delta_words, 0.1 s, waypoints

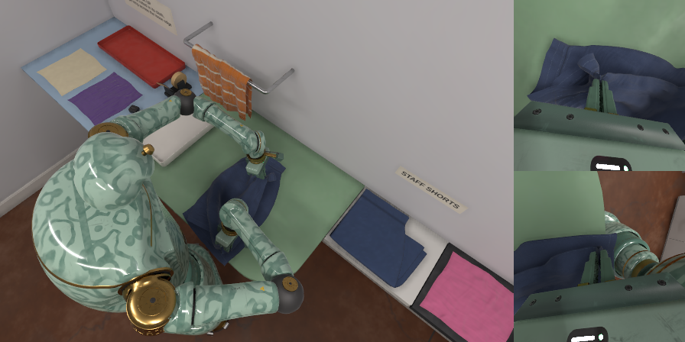R -108 1080 322, -16 96 -23, -53 -28 -80, 7. L 17 1051 600, 17 98 -6, -41 2 -91, 3. Base. Camera 1129, 0 86 51, 100 1 0

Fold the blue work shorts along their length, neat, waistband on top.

R right 19 down 11 away 8 tipaway 4 tipright 2 close 1 L right 26 down 6 away 7 tipright 1 open 2 B500499500
